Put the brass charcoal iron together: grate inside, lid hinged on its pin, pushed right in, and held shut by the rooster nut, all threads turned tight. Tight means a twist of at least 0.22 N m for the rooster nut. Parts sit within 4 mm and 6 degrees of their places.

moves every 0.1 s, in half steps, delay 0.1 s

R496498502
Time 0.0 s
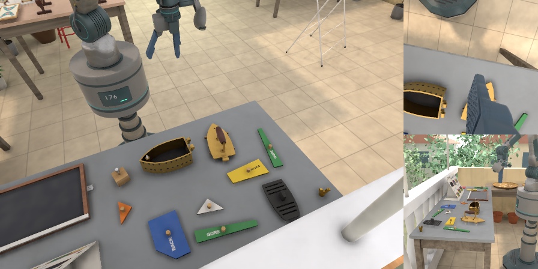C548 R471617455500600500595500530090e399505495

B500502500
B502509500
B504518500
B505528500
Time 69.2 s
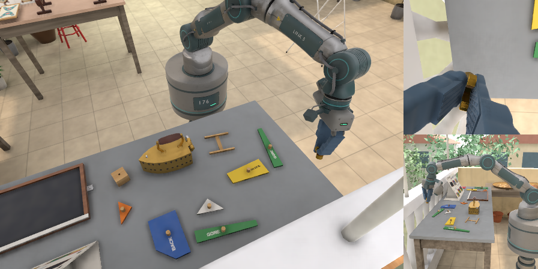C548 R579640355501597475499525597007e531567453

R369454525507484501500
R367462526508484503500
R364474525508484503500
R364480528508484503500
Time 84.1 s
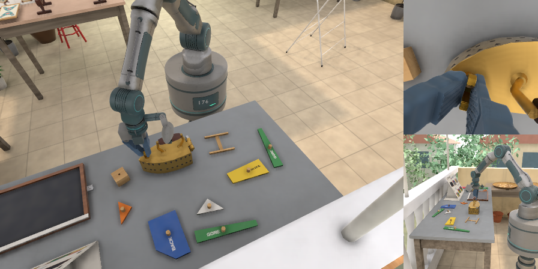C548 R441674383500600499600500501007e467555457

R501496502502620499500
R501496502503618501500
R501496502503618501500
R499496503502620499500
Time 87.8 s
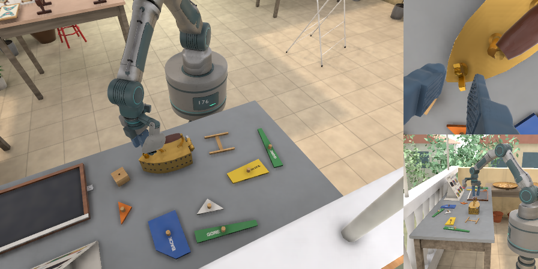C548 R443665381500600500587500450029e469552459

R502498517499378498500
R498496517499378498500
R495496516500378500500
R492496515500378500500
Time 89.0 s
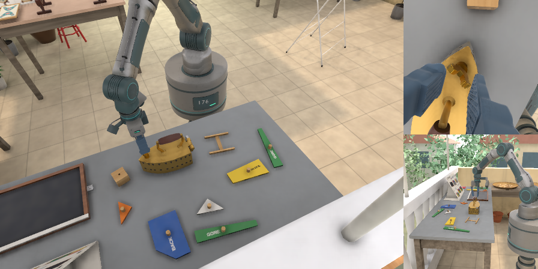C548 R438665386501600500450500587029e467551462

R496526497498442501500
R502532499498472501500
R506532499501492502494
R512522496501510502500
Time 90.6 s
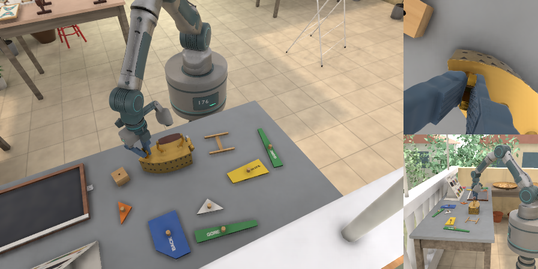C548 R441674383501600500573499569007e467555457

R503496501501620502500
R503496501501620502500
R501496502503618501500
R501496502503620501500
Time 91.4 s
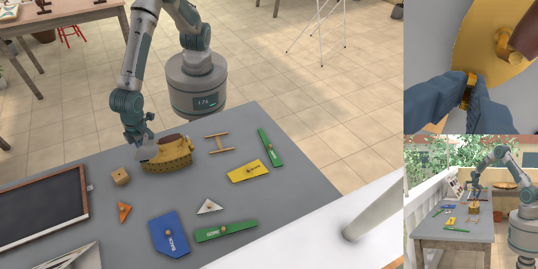C548 R440674382500600499558499419007e467555456

R499496503502620499500
R500496504502620499500
R500496504502620499500
R500496504502620499500
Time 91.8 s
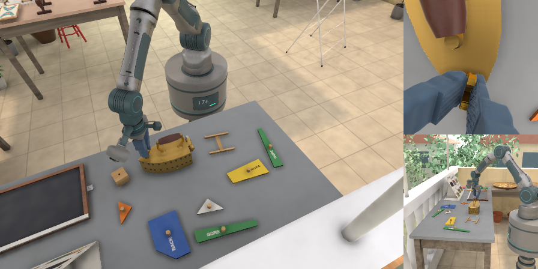C548 R439674382500600499478499403007e466556456

R500496504502620499500
R501496506502620499500
R501496506502616499516
R501496506502604499500
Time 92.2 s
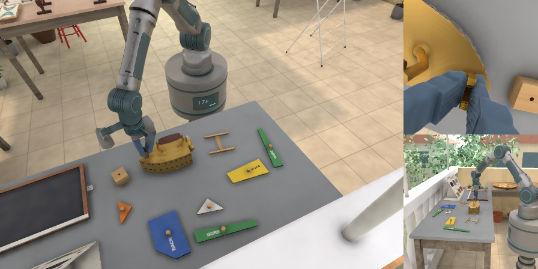C548 R439674383500600500412500453007e466555456

R501496506502586499500
R503496505502552499500
R502496504500520500500
hold
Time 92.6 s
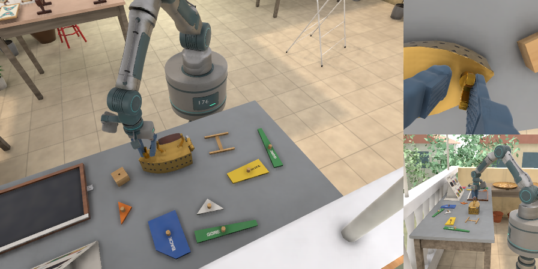C548 R439674383501600500401501511023e466555457

hold
hold
hold
R496484500500488500500
R488470499500470500506
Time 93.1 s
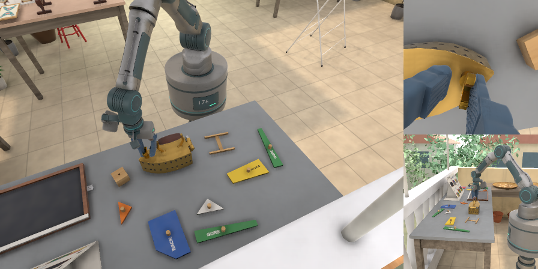C548 R439674383500600500401500512023e466555457

R487458496500442500500
R493460495500418500500
R502470490500396500500
R508482489500384500500
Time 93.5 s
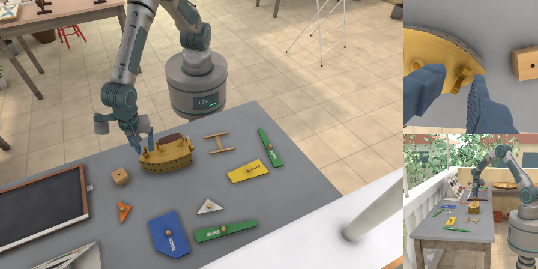C548 R437668382500600500403500475029e466554458

R512492492500378500500
R512494494499378498500
R514496497499378498500
R515498499499378498500
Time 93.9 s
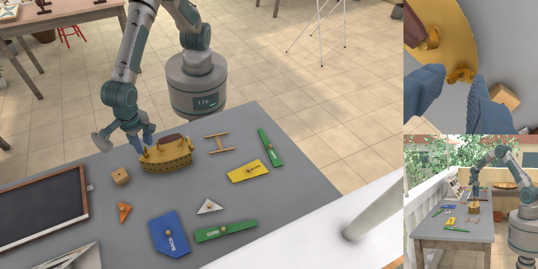C548 R438665380500600501454501411029e467554457

R515498503499378498500
R514496506499378498500
R514496511497378499500
R515496512497378499500
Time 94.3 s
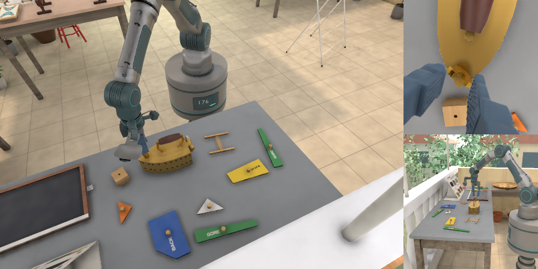C548 R441666380500600501539500408029e468554458

R512496514500378500500
R507496514500378500500
R504498516502378499500
R500498518502378499500
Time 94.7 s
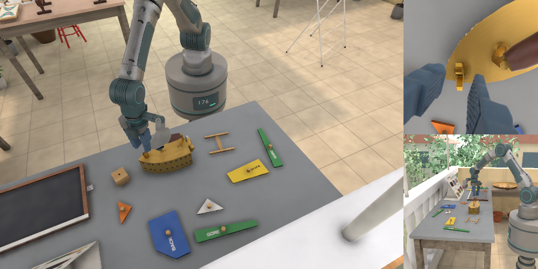C548 R443665382500600500596500470029e469552459

R498498517500378500500
R495496516499378498500
R492496515501378497500
R490496512502378499500
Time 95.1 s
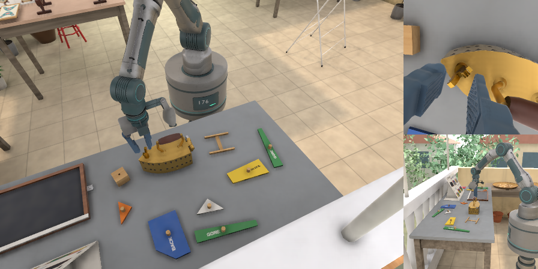C548 R443666385500600500584500554029e469550461

R489498510500378500500
R488498508500378500500
R485498506500378500500
R485498501500378500500
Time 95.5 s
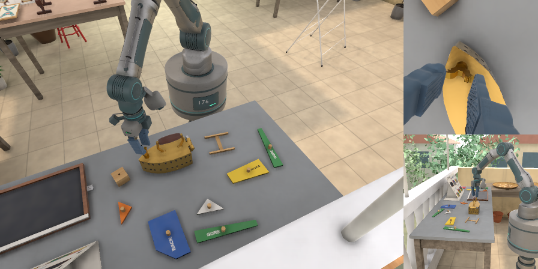C548 R441665387500600500513500599029e468550462

R487498496500378500500
R490502494500384500500
R493514495500410500500
R496524497498442501500
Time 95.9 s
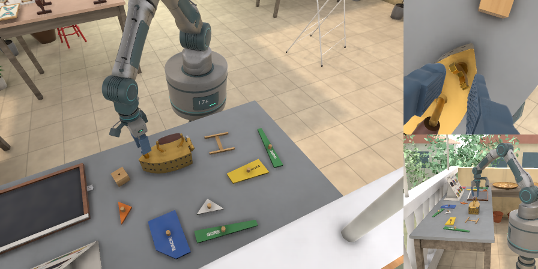C548 R438666386500600500433500575029e467551461

R502532499498472501500
R506532499500492500494
R512524496500510500500
R515512494500528500500
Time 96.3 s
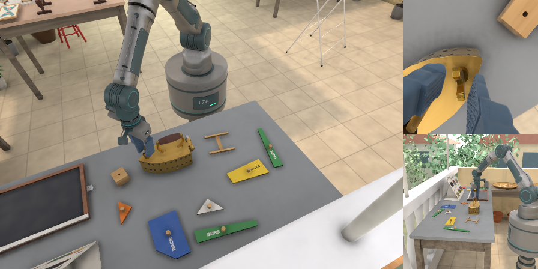C548 R437672385500600500416500554029e466554458

R512502498498554501500
R507498501498582501477
R505498502498604501500
R505498502500614500500
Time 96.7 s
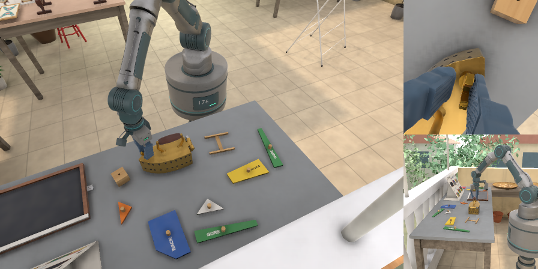C548 R439674384500600500440500580009e466555457

R506498503500618500500
R506496503500620500500
R505496502500620500500
R505496502500620500500
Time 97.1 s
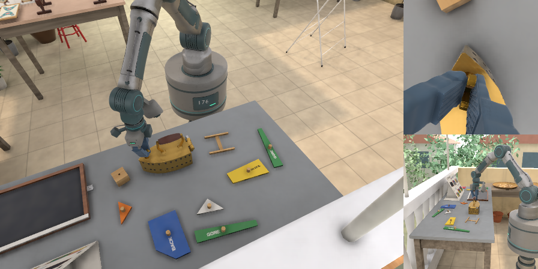C548 R440674384500600500518500598007e467555457

R505496502500618500500
R504498500501618502500
R504498500501620502500
R503498501501620502500
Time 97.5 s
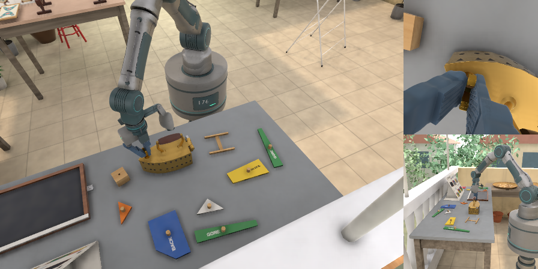C548 R441674383501600500586499552007e467555457

R502498499501618502500
R502498499501618502500
R502498499501620502500
R500498500501620502500
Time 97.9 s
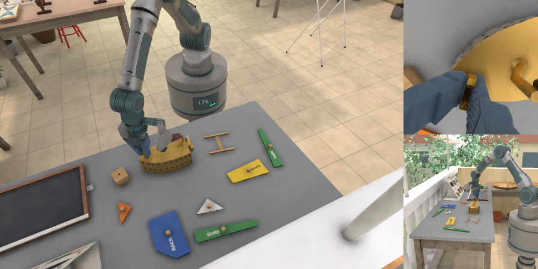C548 R441674383500600500595500470007e467555456

R500498500500620500500
R498498501500620500500
R498498501503620501500
R499498503503618501500
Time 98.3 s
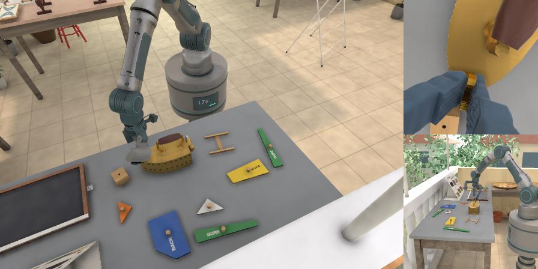C548 R440674382500600499540499408007e467556456

R499498503500618500500
R499498503500620500500
R500498504503620501500
R498498505503620501500
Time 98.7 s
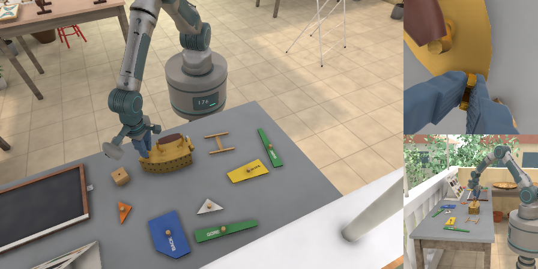C548 R439675382500600499457499410007e466556456

R500498504503620501500
R501498506503616501516
R501498506503604501500
R501498506502586499500
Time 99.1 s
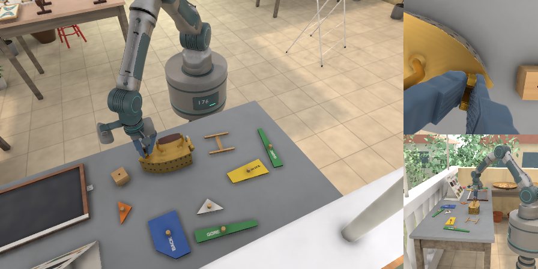C548 R439675383500600499404500472007e466556456

R502498504502552499500
hold
hold
R504496503500500500500
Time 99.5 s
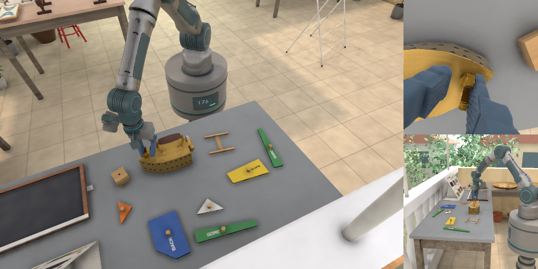C548 R439675383500600500401500513023e466556456

hold
hold
R495482503500486500500
R489468501500468500506
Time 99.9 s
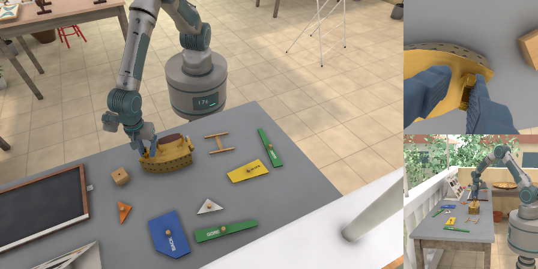C548 R439675383500600500401500513023e466556456

R487456496498440501500
R492458493500416500500
R500470491500398500500
R506482490500388500500
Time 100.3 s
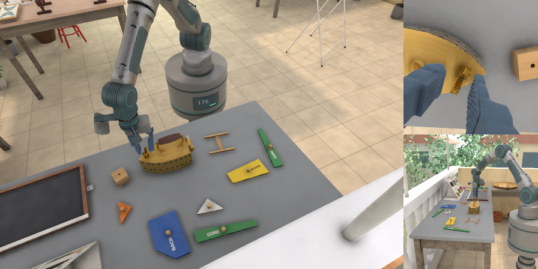C548 R437668382500600500403500475029e466554458

R512492492500382500500
R514494493499382498500
R513498495499382498500
R513498500499382498500
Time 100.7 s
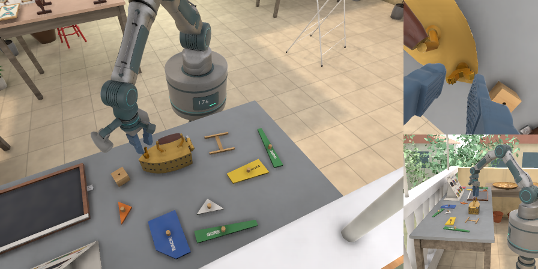C548 R438666380500600500452500412029e467554458

R515498503500382500500
R516496505500382500500
R515496508499382498500
R513496511499382498500
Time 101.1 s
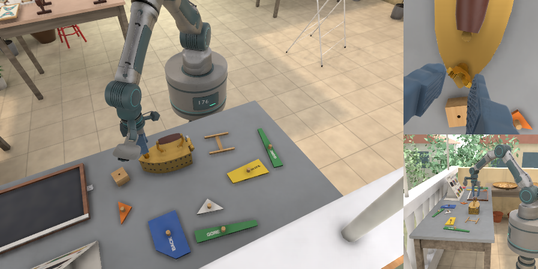C548 R441666380500600501534501406029e468554458

R509498513499382498500
R509502513500386500500
R506514512500412500500
R503526510500444500500
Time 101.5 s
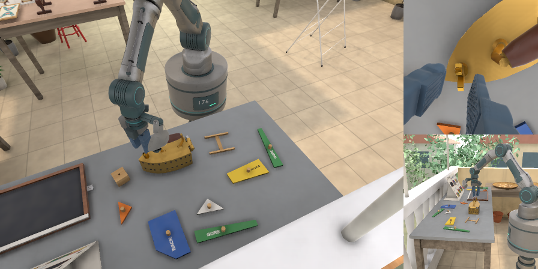C548 R443666382500600500592500462029e469552459

R497534508502472499500
R496532505500490500494
R491522505
R487510505
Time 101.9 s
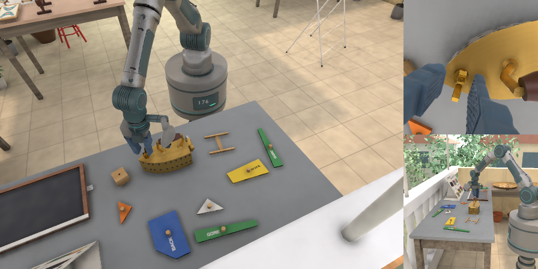C548 R443673383500600500599500488029e468554457

R490502503
R496498502500502500477
hold
hold
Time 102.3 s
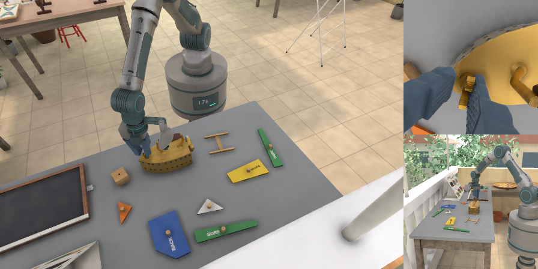C548 R441674383500600500599500487009e467555456

R502496504500500500500
R504496503500504500500
R503496501501522502500
R503496501501546502500
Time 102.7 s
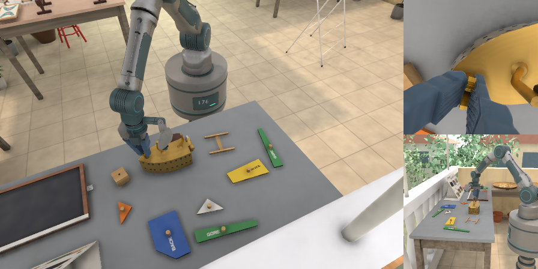C548 R441674383501600500599499486007e467555456

R503496501501572502500
R502498499501586502500
R500498500501582502500
R500498500501568502500
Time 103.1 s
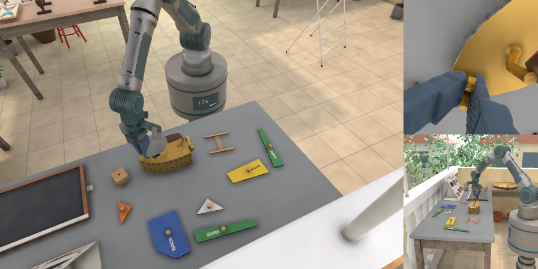C548 R441674383501600500583499445007e467555456

R501498502501552502500
R501498502501540502500
R501498502501536502500
R501498502501536502500
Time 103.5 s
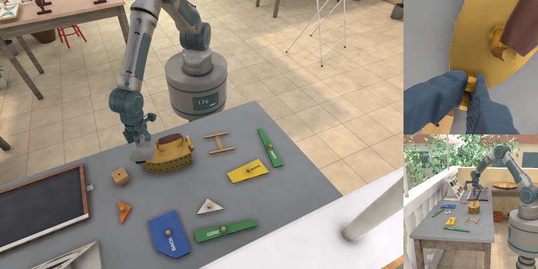C548 R440675382501600499556499417007e467556456

R501498502501536502500
R501498502501536502500
R501498502501536502500
R501498502501534502500
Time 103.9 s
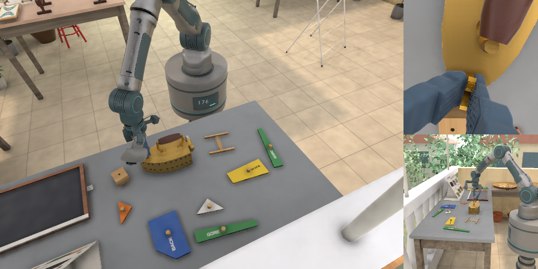C548 R440675382501600499534499406007e466556456

R501498502501524502500
hold
hold
R501498502501504502516
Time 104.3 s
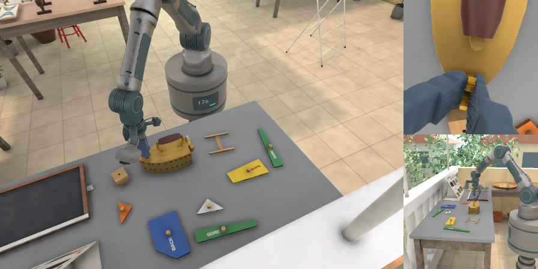C548 R440675382501600499519499402007e466556456

hold
R501498502501502502500
hold
hold
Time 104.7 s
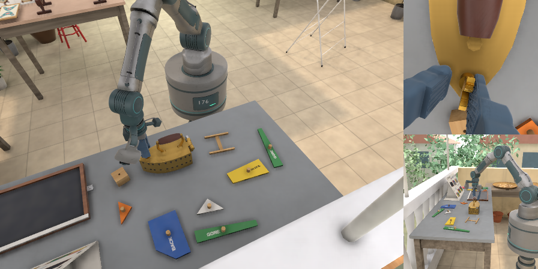C548 R440675382500600500518500402023e467556456

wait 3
R502496504
R503492501
R503484496
R502466495
R502448495500500500537
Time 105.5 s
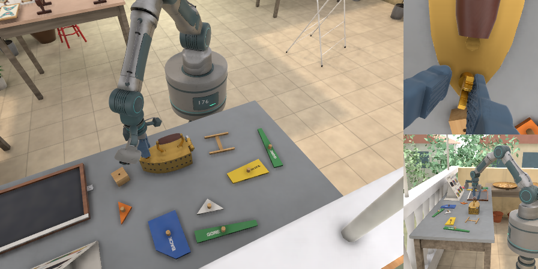C548 R440674382500600500518500402023e467556456

R504426500498500501500
R507412510493500504500
R511412530481500507500
R516418548472500510500
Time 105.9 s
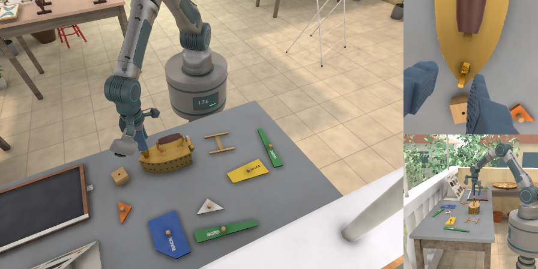C548 R441660381499600498518498402049e469550462

R520430555467500510500
R518442552469500509500
R513458538477500507500
R509470527483500506500
